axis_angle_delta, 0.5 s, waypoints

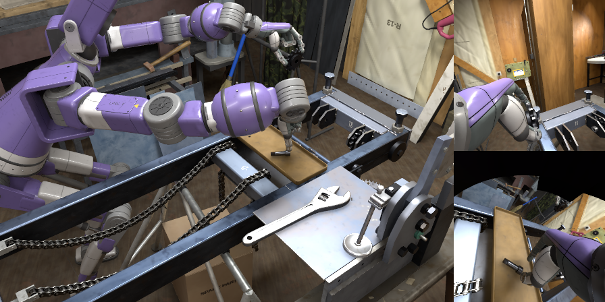R 679 -339 852, 13 -3 -99, 22 98 0, 15, tips 15 26 124, 15 68 126, 6 43 74, -10 40 66. L 770 -40 953, 47 -31 -83, -85 -39 -34, 35, tips 16 -11 124, 15 -79 125, 6 -45 63, -10 -43 56. Base. Camera 372 -1251 1555, 12 78 -61, 99 -16 -1

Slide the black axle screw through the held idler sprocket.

right position: 0.1 0.0 -2.6; rotation: 0.01 -0.14 0.99 2.1; gripper: 1.5; thumb: 0.0 0.0 0.1; index: 0.0 0.0 0.0; middle: 0.0 0.0 0.0; ring: 0.0 0.0 -0.1
left position: 0.0 0.0 0.1; gripper: 2.0; thumb: 0.1 -2.0 -0.3; index: 0.2 1.8 -0.3; middle: 0.0 0.0 0.0; ring: 0.0 0.0 0.0
base: 0.0 0.0 0.0
